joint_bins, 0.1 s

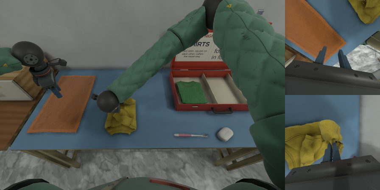R joints 100 5 -121 125 -133 83 41, 557 138 130, 62 0 -78, 78 0 62, 4. L joints 98 81 -104 132 -94 85 -9, 537 416 223, 0 1 -100, -86 -50 0, 38. Torso joints 709. Base. Head 0 50. Camera 138 6 684, 64 0 -77, 0 -100 0

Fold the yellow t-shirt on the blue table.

127 124 126 131 123 135 135 14 129 128 128 128 129 129 128 89 126 128 128 128 128 128
